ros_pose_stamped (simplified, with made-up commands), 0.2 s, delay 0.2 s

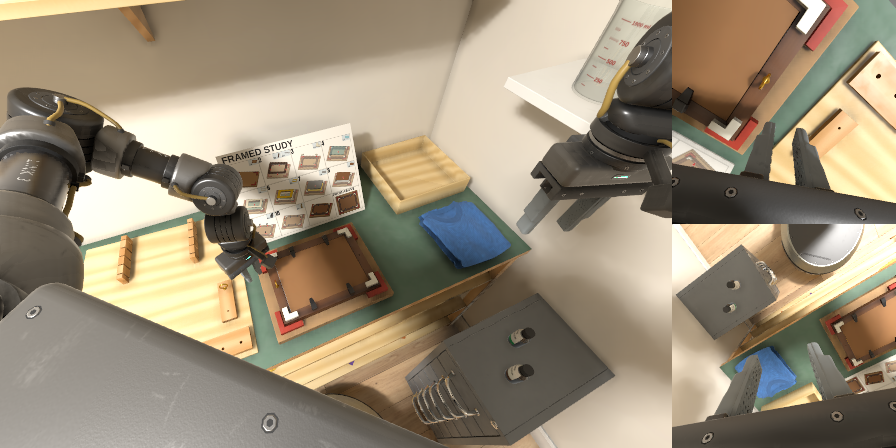R 450 -170 462, 0 0 -100, -42 91 0, 50. L 372 347 117, 0 0 -100, -92 39 0, 20. Base. Head 20 52. Camera 121 26 769, 58 21 -79, 34 -94 0
right_pose: {position: {x: 0.4499, y: -0.1701, z: 0.4615}, orientation: {x: 0.214, y: -0.977, z: 0.000, w: 0.002}}
right_gripper: {position: 0.0505}
left_pose: {position: {x: 0.3723, y: 0.3466, z: 0.1169}, orientation: {x: -0.554, y: 0.832, z: 0.000, w: 0.002}}
left_gripper: {position: 0.0204}
base: {forward: 0.0000, left: 0.0000, turn_left: 0.000}
head: {pan: 0.348, tilt: 0.907}

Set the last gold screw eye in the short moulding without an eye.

right_pose: {position: {x: 0.4501, y: -0.1703, z: 0.4615}, orientation: {x: 0.214, y: -0.977, z: 0.000, w: 0.002}}
left_pose: {position: {x: 0.3592, y: 0.3874, z: 0.1163}, orientation: {x: -0.765, y: 0.644, z: 0.003, w: 0.000}}
head: {pan: 0.347, tilt: 0.907}
